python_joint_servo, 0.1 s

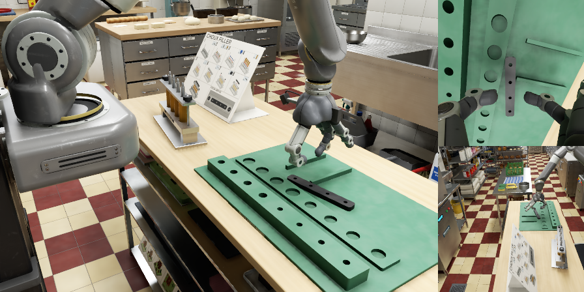R joints 22 44 22 104 -36 41 -6, 604 -47 936, 3 1 -100, 99 17 3, 44, tips 0 -35 157, 30 124 157, 0 33 160, -30 124 157. Torso joints 869. Base. Camera -19 -650 1375, 46 78 -44, 86 -51 0
arm.servo_j([0.387, 0.768, 0.376, 1.822, -0.628, 0.707, -0.097])
arm.gripper.move(0.044)
arm.move_thumb(0.000, -0.035, 0.157)
arm.move_index(0.030, 0.124, 0.157)
arm.move_middle(0.000, 0.033, 0.160)
arm.move_ring(-0.030, 0.124, 0.157)
torso.move(0.869)
base.move(0.000, 0.000, 0.000)

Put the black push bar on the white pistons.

arm.servo_j([0.420, 0.833, 0.358, 1.780, -0.642, 0.681, -0.150])
arm.move_index(0.030, 0.124, 0.158)
arm.move_ring(-0.030, 0.124, 0.158)
